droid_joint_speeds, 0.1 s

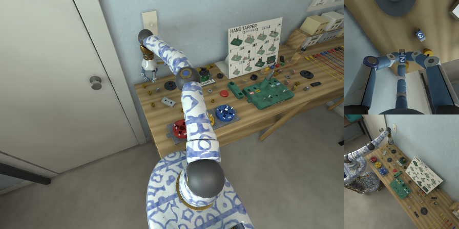R joints 22 75 75 42 -70 91 -108, 696 -20 69, 1 0 -100, -60 80 -1, 17, tips 0 -12 146, 12 8 147, -20 11 146. Torso joints 521. Base. Head -22 55. Camera 7 124 675, 53 -21 -82, -37 -93 0

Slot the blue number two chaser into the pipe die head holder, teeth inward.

[0.74, -0.38, 0.05, 1.07, 0.30, -0.10, 1.66, 0.99, 0.000, 0.000, 0.000, 0.000, 0.000, 0.000, 0.000, 0.000, 0.000, 0.000, 0.000, 0.000, 0.00, 0.00, 0.00]
